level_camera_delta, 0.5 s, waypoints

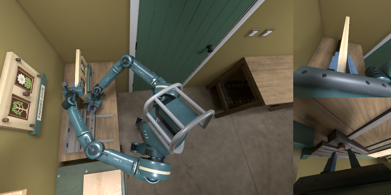R -298 1064 258, -32 71 -63, 89 0 -45, 35. L -364 873 399, -12 52 84, 99 0 14, 22. Base. Camera 1132, 12 93 34, 99 -13 0

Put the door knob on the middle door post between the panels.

R500514500500500500500 L499501501500500500488 B500500500
